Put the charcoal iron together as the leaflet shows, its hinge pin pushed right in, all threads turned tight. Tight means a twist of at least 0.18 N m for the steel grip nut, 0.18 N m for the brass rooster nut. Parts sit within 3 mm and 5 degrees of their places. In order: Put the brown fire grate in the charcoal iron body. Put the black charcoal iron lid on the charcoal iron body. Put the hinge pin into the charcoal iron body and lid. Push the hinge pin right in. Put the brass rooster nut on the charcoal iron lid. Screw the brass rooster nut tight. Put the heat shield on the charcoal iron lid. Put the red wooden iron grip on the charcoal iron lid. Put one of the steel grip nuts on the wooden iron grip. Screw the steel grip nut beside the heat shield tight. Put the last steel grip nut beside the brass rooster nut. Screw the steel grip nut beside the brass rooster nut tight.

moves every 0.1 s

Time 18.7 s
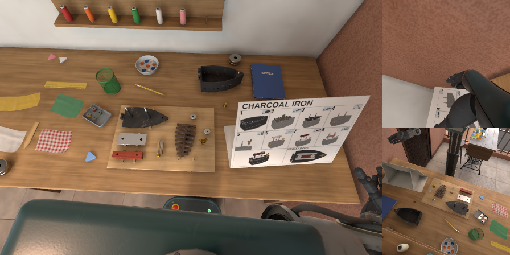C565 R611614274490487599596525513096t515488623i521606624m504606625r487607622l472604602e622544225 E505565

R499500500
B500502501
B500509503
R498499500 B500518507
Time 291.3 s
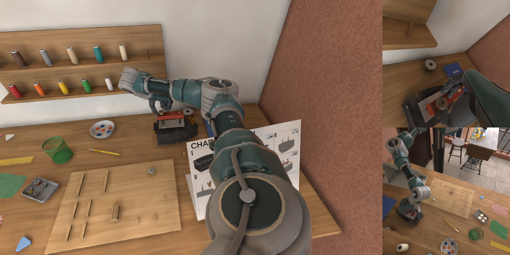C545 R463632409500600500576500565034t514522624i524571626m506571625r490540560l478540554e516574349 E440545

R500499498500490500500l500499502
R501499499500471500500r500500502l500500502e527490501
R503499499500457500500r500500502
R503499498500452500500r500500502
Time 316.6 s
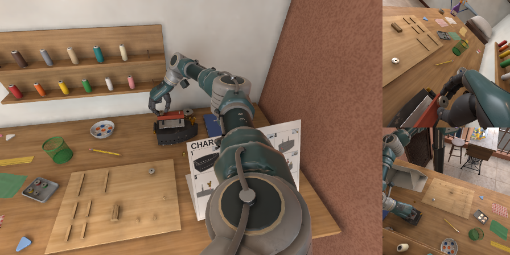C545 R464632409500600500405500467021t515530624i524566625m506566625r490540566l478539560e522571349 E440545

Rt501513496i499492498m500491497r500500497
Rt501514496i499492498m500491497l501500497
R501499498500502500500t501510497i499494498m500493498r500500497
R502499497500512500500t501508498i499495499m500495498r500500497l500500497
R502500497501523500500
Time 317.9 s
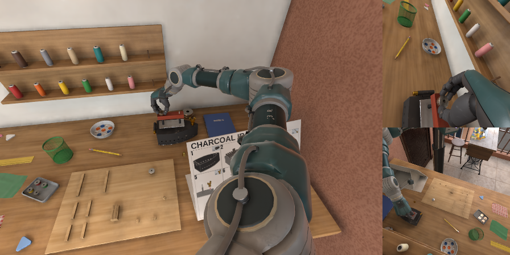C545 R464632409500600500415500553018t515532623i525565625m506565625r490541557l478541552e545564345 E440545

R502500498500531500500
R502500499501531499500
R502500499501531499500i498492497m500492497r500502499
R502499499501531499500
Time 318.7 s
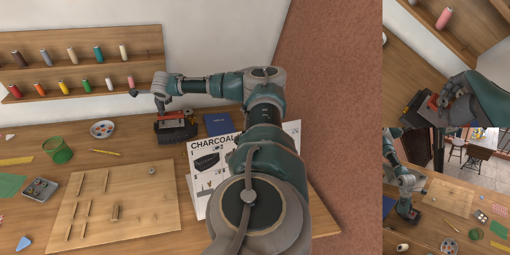C545 R464632409499600500484500599018t516531624i525565625m506563625r490543556l478542551e541564346 E440545

R502499499501531500500t499508498i498494499m500496499
R501498499501531500500t499510498
R501498499500531499500t499512496i498493498m500496498
R501499499500530499500t499514496m500495498
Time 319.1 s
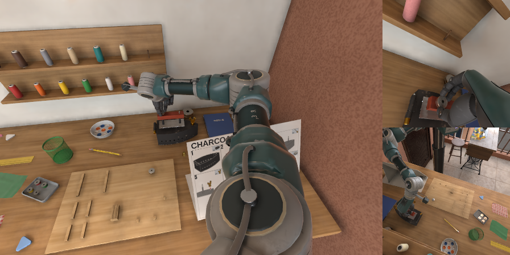C545 R464632409499600500521500598019t516530624i524564625m506563625r490543556l478542551e532568348 E440545

R501499499500530499500t500513496m500496498
R501498498501530500500t500515495
R501498498501531500500
R501498499500529499500
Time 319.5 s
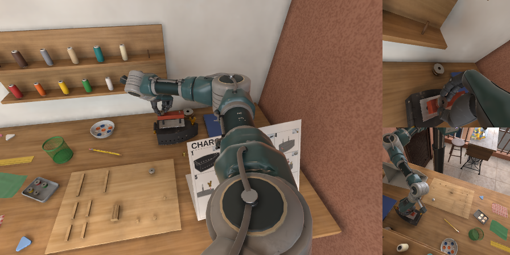C545 R464632409499600500559501581018t515530624i524564625m506562625r490543556l478542551e522571349 E440545

R501498499500519499500
hold
hold
Rt503514496
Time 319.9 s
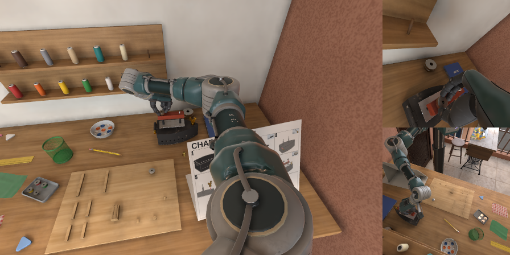C545 R464632408500600500576500565018t513530624i524564625m506563625r490543556l478542551e517572349 E440545

hold
Rt501507498i500497499m500498499
Rt499500500i500499500m500500501
Rt499499500i500501500m500501500
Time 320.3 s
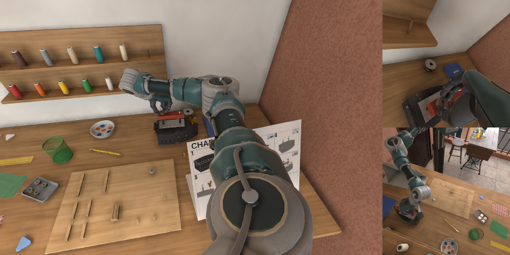C545 R464632409500600500576500565020t514528624i524564625m507563625r490543556l478542551e516572349 E440545

Rt499499500i500502500m500502500
Rt500499500i500503500m500503500
Rt500499499i500503500m500504500
Rt501496499i500505500m500506500r500498504l500498503
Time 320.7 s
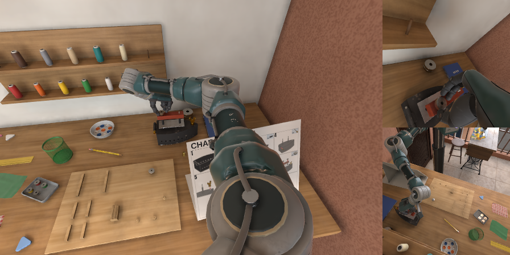C545 R464632409500600500576500565026t513526624i524567625m507566625r490543556l478542551e516572349 E440545

Rt501496500m500505500l500499503
Rm500504500r500498507l500499503
Rr500500504l501498504
R500499498500490500500t501500500r500500504
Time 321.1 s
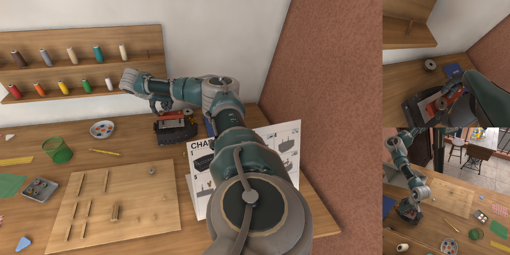C545 R464632409500600500575500566034t514522624i524570625m507571625r490541562l478540555e516572349 E440545

R501499498500471500500t501501500l501499503e528492500
R503499498499457500500r500500502
R503499498499451500500l500500502
R501500498499450501500i500501500r500499501
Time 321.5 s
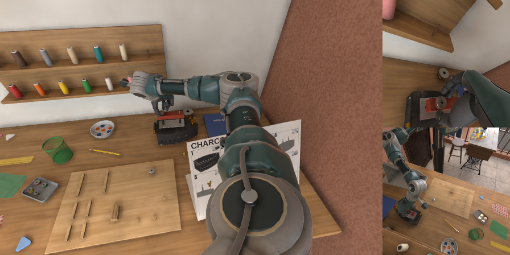C545 R464632409500600500535500594033t515522624i524571625m507571625r490541565l479539558e530569348 E440545

R500499498500450501500r500499501l500500502
R500499498500451501500
R500499499499452501500r500500501
R501499499499454501500
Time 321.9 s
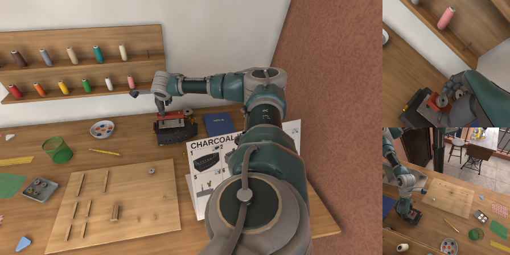C545 R464632409501600499468501595034t515522624i524571625m507571625r490540566l479539560e543564346 E440545

R501499499500459501500
R500499499500462501500
R500498499499464501500
R500498499499465501500
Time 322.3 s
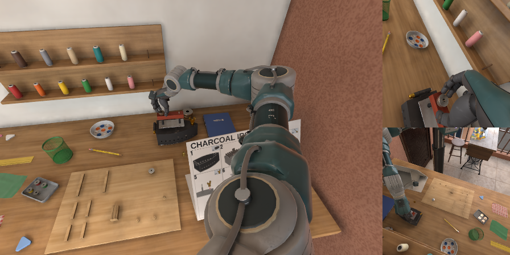C545 R464632409501600499423501564034t515522624i524571625m507571625r490541566l479539560e546563345 E440545

R500498498500464501500
R500499498500462501500e481508506
R499498499500459501500
R499498499500456501500
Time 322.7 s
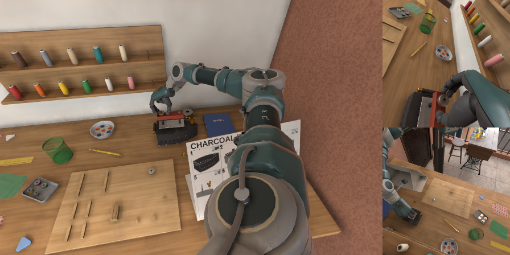C545 R464632409501600500402501518034t515522624i524571625m507571625r490541566l479539560e539567346 E440545

R499498499500455501500
R500498498500461501500
R500498497500477500500
hold
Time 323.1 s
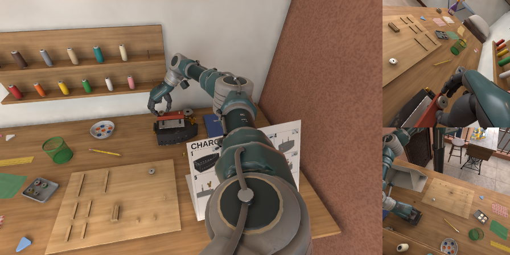C545 R464632409499600500405499468034t515522624i524571625m507571625r490541566l479539560e523572348 E440545

hold
hold
R500500498t500501500m500499500
R499501498t500506500i500494500m500493500
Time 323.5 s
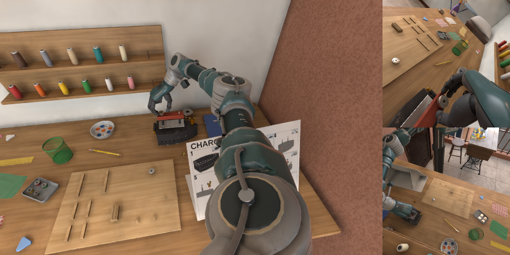C545 R464632409500600500405500467034t515523624i524571625m507571625r490541566l479539560e522572349 E440545

Rt500507500i500492500
Rt500504499i499499500m500499499r500500499l500500499
Rt501509498i499498499m500497498r500500497l501500497
Rt501513497i499495499m499495498
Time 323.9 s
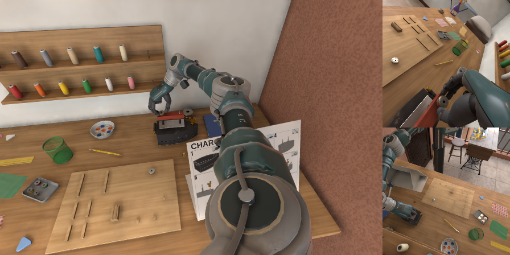C545 R464632409500600500405500467022t515530623i523567625m507567624r490541565l479539559e522572349 E440545

R501499497t501513497m499493499r500500497
Ri499494499r500500497l501500497
Rt501511497i499493498m500493498
R501499497500502500500t501512496i499493498r499500497
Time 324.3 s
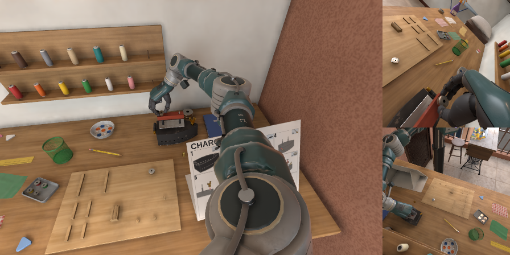C545 R464632409500600500405500468018t515532623i523566625m506565625r491540561l480539555e522572349 E440545

R501500497500512500500m500493497r499500497l500500498
R501500497500522500500m500493498l500500498
R501499497501529500500r500501497e535491496
R501500497501531500500l500501498
